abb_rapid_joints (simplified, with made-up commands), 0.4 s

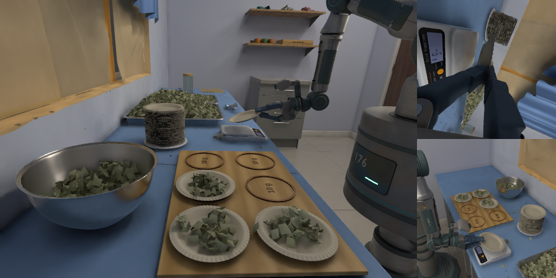R joints 80 60 117 -73 -75 92, 343 -458 122, 96 -14 -25, 24 -3 97, 1. Torso joints 221. Base. Camera 617 531 342, -6 -94 -33, -100 5 3
MoveAbsJ [80.0,59.8,117.4,-72.6,-75.0,92.3], v10, fine, tool0;
g_MoveTo 1.2;
Set_torso [220.6];
Set_base [0.0,0.0,0.0];

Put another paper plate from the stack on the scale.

MoveAbsJ [77.5,64.3,114.1,-69.6,-74.2,91.3], v100, fine, tool0;
g_MoveTo 16.3;
Set_base [0.1,-0.2,0.0];
